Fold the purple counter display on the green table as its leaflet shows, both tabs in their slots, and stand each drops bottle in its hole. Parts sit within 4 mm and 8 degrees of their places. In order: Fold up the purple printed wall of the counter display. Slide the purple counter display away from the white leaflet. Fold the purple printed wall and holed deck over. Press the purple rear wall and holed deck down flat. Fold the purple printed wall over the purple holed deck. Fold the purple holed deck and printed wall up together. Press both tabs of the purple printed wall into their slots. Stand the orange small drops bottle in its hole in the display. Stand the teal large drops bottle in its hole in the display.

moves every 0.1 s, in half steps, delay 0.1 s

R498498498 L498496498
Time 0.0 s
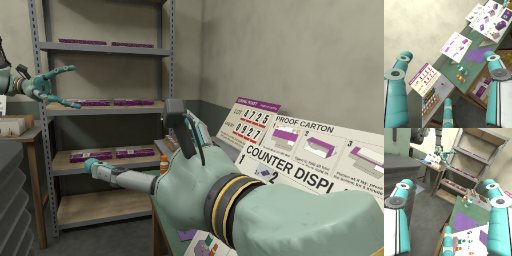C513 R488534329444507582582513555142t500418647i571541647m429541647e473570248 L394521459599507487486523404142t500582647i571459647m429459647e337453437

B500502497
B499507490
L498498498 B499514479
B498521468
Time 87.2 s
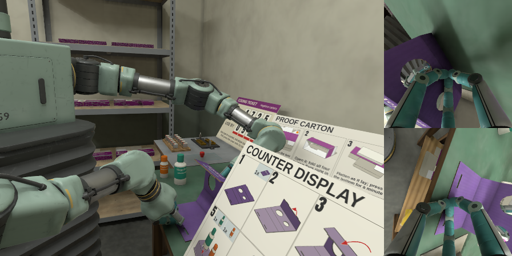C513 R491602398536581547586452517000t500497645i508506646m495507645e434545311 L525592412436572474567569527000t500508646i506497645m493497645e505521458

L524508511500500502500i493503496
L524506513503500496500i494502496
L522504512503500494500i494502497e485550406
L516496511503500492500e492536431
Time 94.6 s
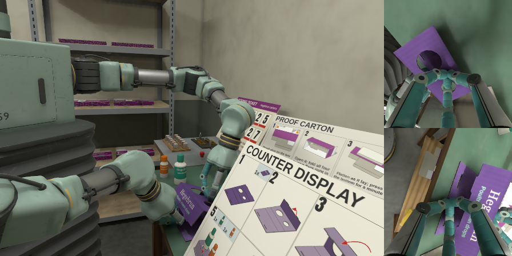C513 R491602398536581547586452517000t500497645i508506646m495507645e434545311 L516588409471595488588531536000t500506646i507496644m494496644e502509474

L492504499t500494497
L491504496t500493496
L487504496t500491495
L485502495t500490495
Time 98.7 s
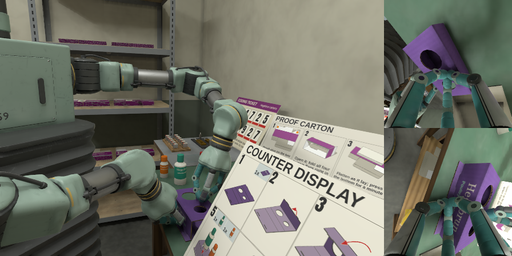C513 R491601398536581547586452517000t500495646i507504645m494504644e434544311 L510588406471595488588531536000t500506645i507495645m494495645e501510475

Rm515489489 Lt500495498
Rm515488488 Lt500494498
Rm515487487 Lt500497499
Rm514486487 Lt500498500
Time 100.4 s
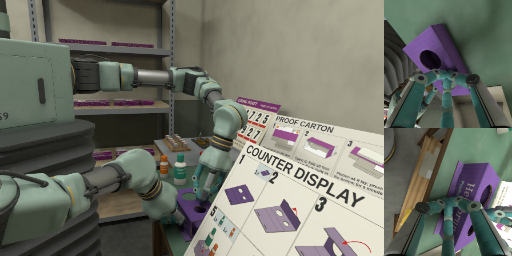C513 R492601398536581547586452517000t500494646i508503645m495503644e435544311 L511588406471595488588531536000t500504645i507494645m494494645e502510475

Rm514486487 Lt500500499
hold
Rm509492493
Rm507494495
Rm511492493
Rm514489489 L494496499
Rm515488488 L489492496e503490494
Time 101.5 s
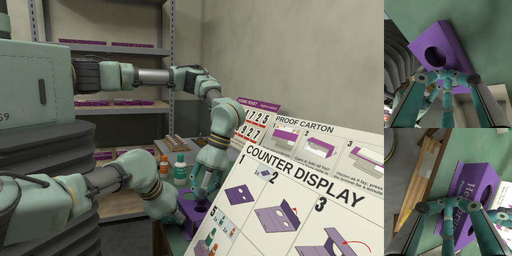C513 R492601399536581547586452517000t500494646i507503645m495504644e435544311 L507587405471595488588531536000t500507646i507496645m494496645e502508475

Rm505496497 L455504482
L472510489
L487514496
Rm505495497 L494512499
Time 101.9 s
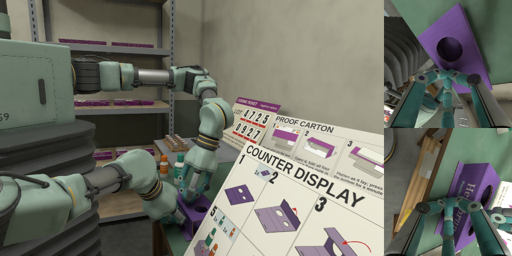C513 R492601399536581547586452517000t500495646i507504645m494505645e435544311 L500587402471595489588531536000t500507646i507496645m494496645e502509474

Rm506494496 L496508499t500497498
R494494497m511490492 L496508499t500496498
R489490496m514487489 L496502499t500496497
R481482492m513488490 L496490501t500495497
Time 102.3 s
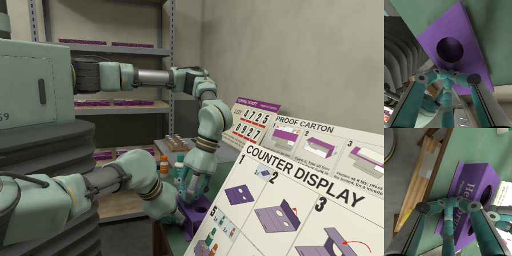C513 R492601399536581547586452517000t500495646i507504645m494505645e435544311 L500588402472595488588531536000t500505645i507495645m494495645e502509474

R474476489m507494495 L495472503t500497499
R470472488m505496496 L495450505t500498499
R468472488m505496497 L493436507t500498499
R471476491m505496497 L492432509
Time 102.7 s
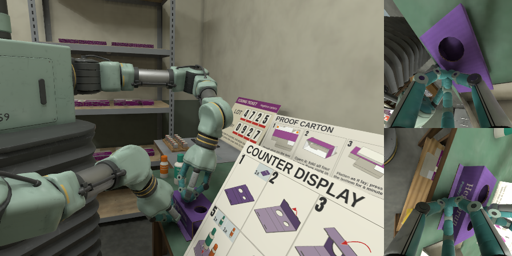C513 R488598397536581547586452517000t500495646i507504645m494505645e434543308 L500585402471595488588531536000t500507646i507496645m494496645e502508475

R477482492 L493440507
R487488496 L495462503t500497499
hold
R496496499
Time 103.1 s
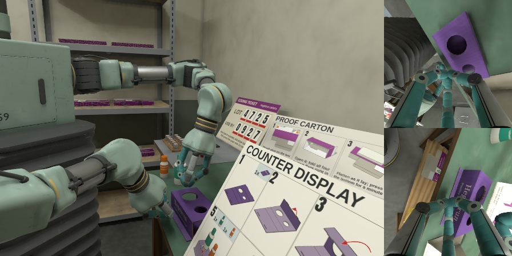C513 R484595395536581547586452517000t500495646i507504645m494505645e433541305 L499575404472595488588531536000t500507646i507496645m494496645e500503477

hold
hold
Lt500499500i496502498m504502498
Lt500514505i509495504m490495504
Lt500538508i534480509m466480509
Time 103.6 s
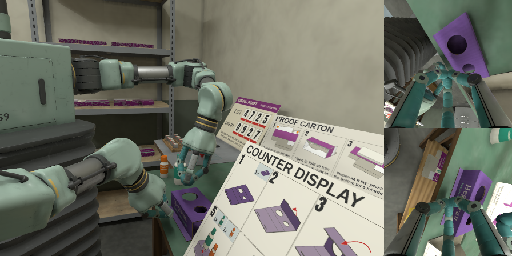C513 R484595395536581547586452517000t500495646i507504645m494505645e433541305 L499575404471595488588531536002t500510647i508496645m493496645e500503477

Lt500560503i555468504m445468504
Lt500558496i554469497m446469497
Lt500538492
Li517490495
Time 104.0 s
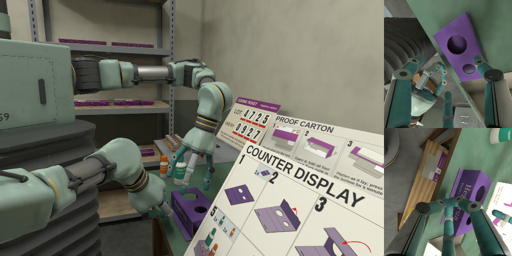C513 R484595395536581547586452517000t500495646i507504645m494505645e433541305 L499575404471595488588531536125t500572650i561465650m440465650e500503477

Lt500506498
hold
hold
hold
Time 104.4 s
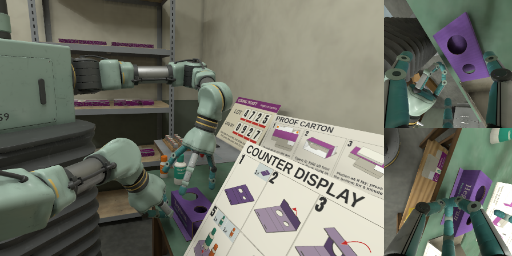C513 R484595395536581547586452517000t500495646i507504645m494505645e433541305 L499575404471595488588531536142t500582647i571459647m430460647e500503477

R496484487496502499500t500489501i506504502m492503502 L502488500497492493500t500492500i494503500m506503500
R495466473494508501500t500481501i514508502m485507502 L506478501494484489500t500488500i489506500m511506500
R492436446487514502500t500478500i520512501m479511501 L516460501488468479500t500489500m510506500
R487410424484522501500t500479500i519511500m481510501e500420457 L522446500483456472500t500492499i492505499m509506499
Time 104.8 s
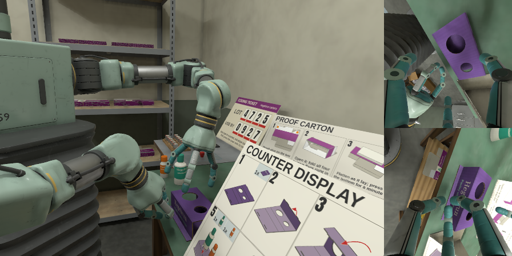C513 R484592392537582544587453516019t500482647i515508647m485509646e433539304 L500573404476596485587528540129t500573647i563464647m438464647e499503479

R487390406480526500500 L529436499474444467500t500494500i491505500m510506500
R484384399479530502500 L533432500468442466500t500495500i491505500m510506500
R485382396481530503500 L530434501463444469500t500494500i490506500m511506500
R485380396484532501500 L528438501462450475500t500493500i491506500m510506500
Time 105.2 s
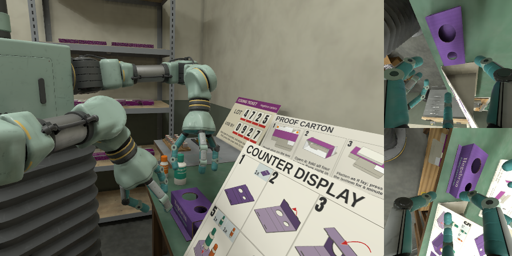C513 R482574376542586528589455507053t500465646i530517646m470517647e432523295 L506563403503594466575521563106t500565647i553469647m450471647e493502491

R487380396484532499500 L518450501469460482500t500492500i491506500m511506500
R487378396486532499500e461396460 L508466499478474488500t500492500i490506500m511506500
R485378394486532499500 L502482498489486494500t500491500i490505500m510506500
R485376392488534498500 Lt500491500i490506500m509505500
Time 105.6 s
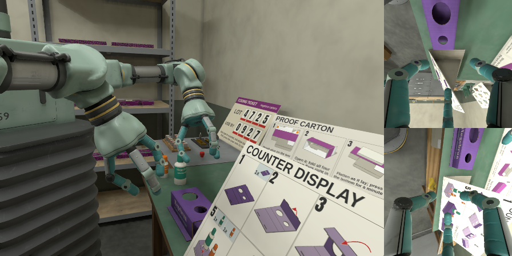C513 R480553357546588512589454494054t500465646i530517646m470517647e427502287 L510555403522585453562526574081t500555647i541477647m462478647e487503500

R485378392491534496500 L498496500t500491500i491505500m504502500
R485380394493532495500 Lt500489500i495503500m504502500
R485380396495532495500 Lt500488500i496502500m502501500
R485380396495532495500 Lt500496499i493504498m506504499
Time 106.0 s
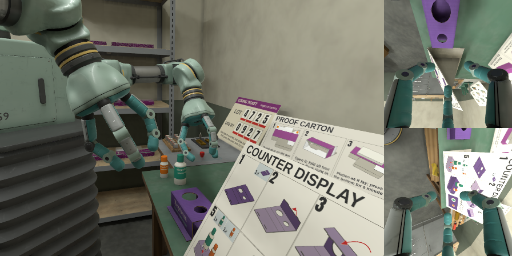C513 R478532338549587498585452479054t500465646i530517646m470517647e415486280 L511554403523585452561526575061t500542647i532482647m469482647e486503501

R486384400497530493500 Lt500487496i480511493m519511493
R487394406499526494500e438454483 Lt500496499i496502499m504502499
R489418427499520494500 Lt500498501i506497502m494497502
R493444450499514496500 Lt500503502
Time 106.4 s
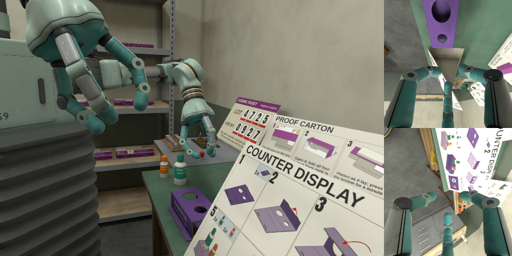C513 R476511319551585487578448464054t500465646i530517646m470517647e400473275 L511554403523585452561526575043t500533646i524486645m476486645e486504501

R494470475
R496488489500504500500
R496496497
hold
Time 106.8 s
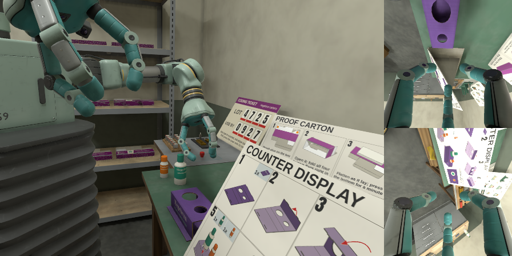C513 R476508316551585485576448462054t500465646i530517646m470517647e398471274 L511554403522585452561526575053t500535647i530483647m470483647e486504501

hold
B498501500
B491505502
B481511504
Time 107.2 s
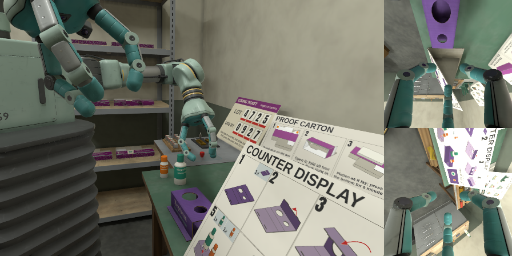C513 R476508316551585485576448462054t500465646i530517646m470517647e398471275 L511554403522585452561526575054t500535647i530483647m470483647e486504501

B470518507
B460523509
B452528510
L497498506498500500500 B447531511
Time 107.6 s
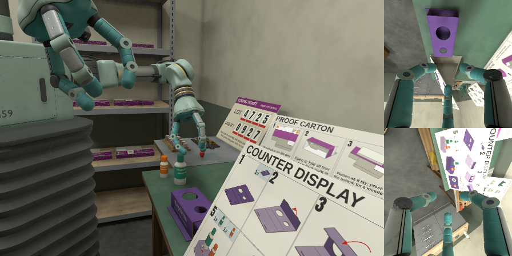C513 R468507335551585487577448464054t500465646i530517646m470517647e392470291 L501554423524585453559526577054t500535647i530483647m470483647e474504521

B443533512
B440534513
B440534513
L496496499 B442533513
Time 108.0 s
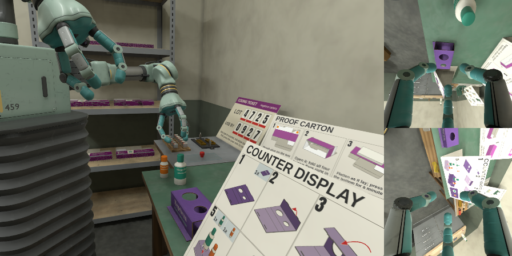C513 R459508359552585488578448466054t500465646i530517646m470517647e385471310 L489554448525585453557526578054t500535647i530483647m470483647e461504541

B446531512
B451528511
B459524509
B468519507
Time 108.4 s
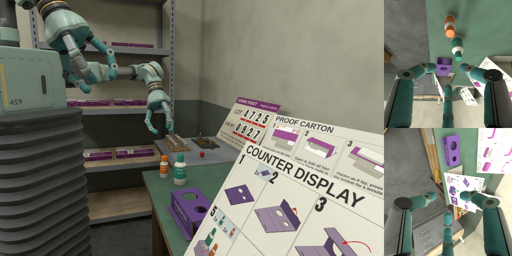C513 R448507384552585490579447469054t500465646i530517646m470517647e375471333 L475554474527585454554527580054t500535647i530483647m470483647e444504566

B478513505
B488507503
hold
hold
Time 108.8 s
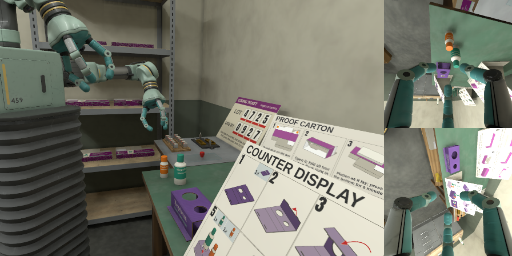C513 R443507393552585490579447470054t500465646i530517646m470517647e371471343 L469554483527585454553527581054t500535647i530483647m470483647e436504577

hold
hold
hold
hold
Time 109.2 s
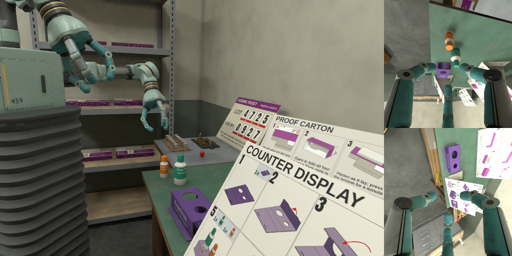C513 R444508392552585491580448470054t500465646i530517646m470517647e371471343 L470554482527585455553526581054t500535647i530483647m470483647e435504577

hold
hold
hold
hold
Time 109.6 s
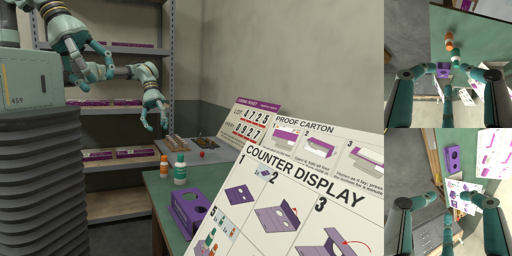C513 R444508393552585491580448470054t500465646i530517646m470517647e371471343 L470554483527585454553526581054t500535647i530483647m470483647e435504578

hold
L496498499
L500512498
L503528496
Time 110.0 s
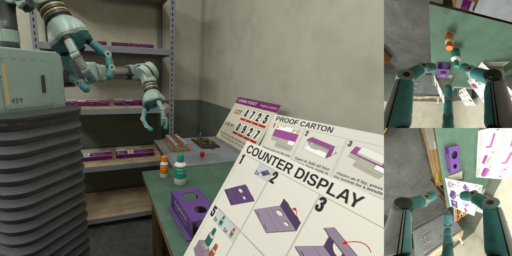C513 R444508393552585491580448470054t500465646i530517646m470517647e371471343 L470554483527585454553526581054t500535647i530483647m470483647e435504578

L507554497
L509568496500502500500
L507566497
L505550497500502500500
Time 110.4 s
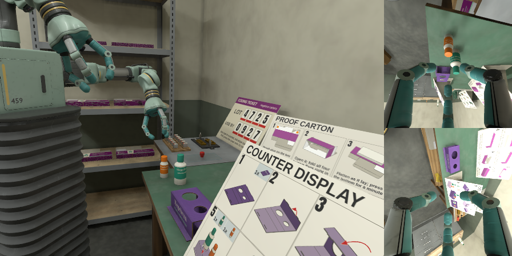C513 R444508392552585491580448470054t500465646i530517646m470517647e371471343 L471564482527585454553527580054t500535647i530483647m470483647e436506577

L500526498
hold
hold
hold
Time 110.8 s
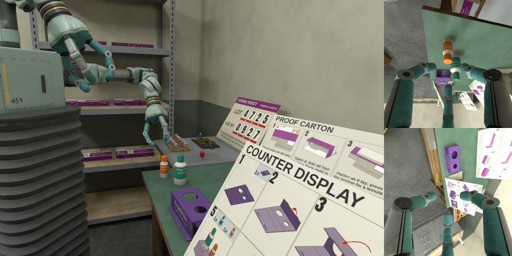C513 R444508392552585491580448470054t500465646i530517646m470517647e371471343 L472569482526585454554527580054t500535647i530483647m470483647e437509576

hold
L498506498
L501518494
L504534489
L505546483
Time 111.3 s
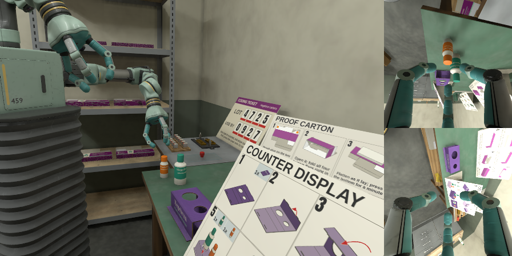C513 R444508392552585491580448470054t500465646i530517646m470517647e371471343 L472571482526585454554527580054t500535647i530483647m470483647e437509576

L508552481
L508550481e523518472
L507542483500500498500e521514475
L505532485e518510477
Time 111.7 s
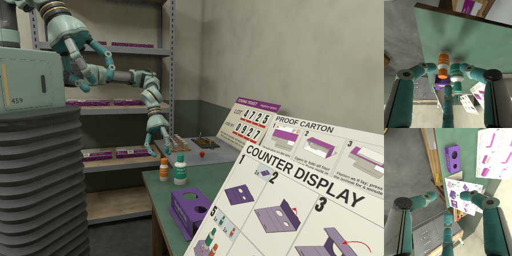C513 R444508392552585491580448470054t500465646i530517646m470517647e371471343 L474581478526585454554527580054t500535647i530483647m470483647e440513572

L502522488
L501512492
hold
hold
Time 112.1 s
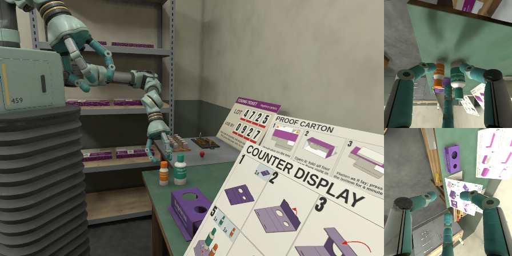C513 R444508392552585491580448470054t500465646i530517646m470517647e371471343 L475585477527585454554526580054t500535647i530483647m470483647e443514569

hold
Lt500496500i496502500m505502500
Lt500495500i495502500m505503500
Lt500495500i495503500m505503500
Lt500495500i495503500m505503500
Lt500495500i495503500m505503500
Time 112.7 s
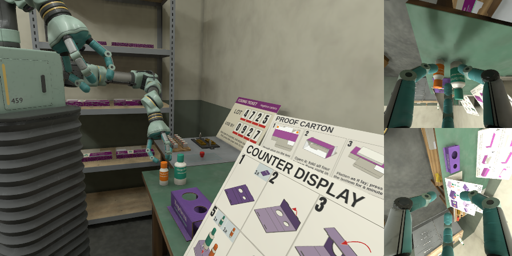C513 R444508392552585491580448470054t500465646i530517646m470517647e371471343 L475585476527585454554526580044t500530647i526485647m474485647e443514569

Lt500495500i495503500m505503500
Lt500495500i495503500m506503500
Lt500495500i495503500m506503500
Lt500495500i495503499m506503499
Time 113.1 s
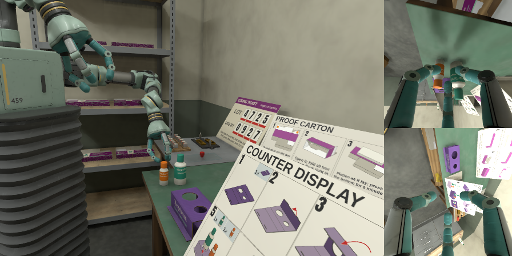C513 R444508392552585491580448470054t500465646i530517646m470517647e371471343 L475585476527585454554526580031t500524647i521488647m480489647e443514569

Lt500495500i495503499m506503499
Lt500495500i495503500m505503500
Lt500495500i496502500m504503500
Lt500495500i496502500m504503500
